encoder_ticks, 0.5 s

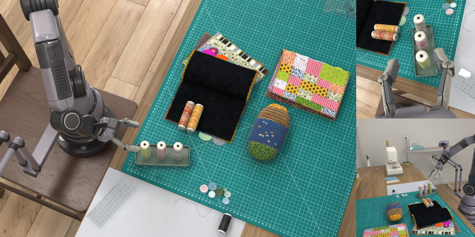R joints 54 -10 136 59 62 -114, 260 -105 137, 68 34 -65, 45 -89 0, 54. Camera 586 -585 1550, -16 37 -92, 92 39 0
2666,1935,3594,2719,2749,747,54

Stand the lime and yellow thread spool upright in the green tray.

2680,1886,3554,2678,2806,822,82
